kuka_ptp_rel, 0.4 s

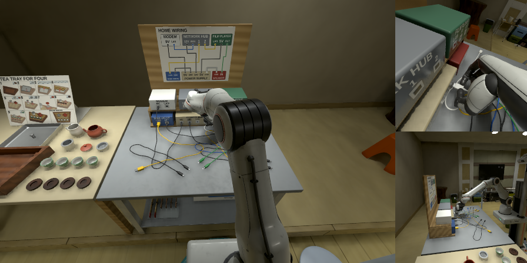R joints -14 33 86 -64 69 113, 764 27 33, 35 7 -94, 4 -100 -5, 2, tips 24 51 154, 25 84 157, 9 64 89, -14 62 79, -31 60 72. Torso joints 378. Base. Head -2 42. Camera 26 154 651, 74 -3 -67, -3 -100 0

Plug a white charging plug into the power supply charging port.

PTP_REL {A1 0.01, A2 0.48, A3 -0.77, A4 0.05, A5 0.24, A6 -0.33}
GRIP(0.0)
SET_thumb({thumb_x 0.1, thumb_y 1.5, thumb_z -0.6})
